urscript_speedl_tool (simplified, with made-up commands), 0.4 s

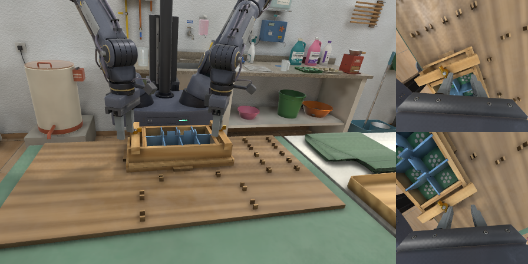R -190 329 652, 1 100 0, -25 0 -97, 42. L 85 330 714, 1 100 0, -25 0 -97, 42. Base. Camera 452, 3 43 90, 100 -7 0

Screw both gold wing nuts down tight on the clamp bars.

right: speedl(in_tool([0.016, -0.076, -0.001, -0.01, 0.00, -0.51]), a=5)
right: rq_move(158)
left: speedl(in_tool([0.017, -0.074, -0.001, 0.00, -0.01, -0.52]), a=5)
left: rq_move(158)
set_base([0.001, 0.000, -0.002])
